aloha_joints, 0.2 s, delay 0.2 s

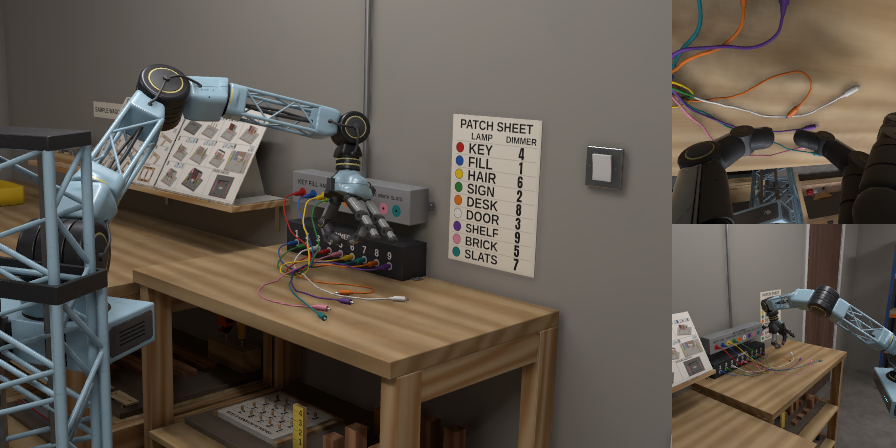R joints -13 55 -64 78 34 83 63, 711 -303 113, -27 -7 -96, -36 -92 16, 23, tips 0 -24 158, 30 125 157, 0 22 160, -30 125 157. Torso joints 409. Base. Camera -1297 -1089 573, 91 37 -19, 38 -93 1
[-0.219, 0.961, -1.114, 1.359, 0.601, 1.455, 1.098, 0.15, 0.000, -0.024, 0.158, 0.030, 0.125, 0.157, 0.000, 0.022, 0.160, -0.030, 0.125, 0.157, 0.409, 0.000, 0.000, 0.000]

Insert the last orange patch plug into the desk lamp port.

[-0.133, 0.981, -1.146, 1.452, 0.786, 1.521, 1.462, 0.15, 0.000, -0.024, 0.158, 0.030, 0.125, 0.157, 0.000, 0.022, 0.160, -0.030, 0.125, 0.157, 0.409, 0.000, 0.000, 0.000]
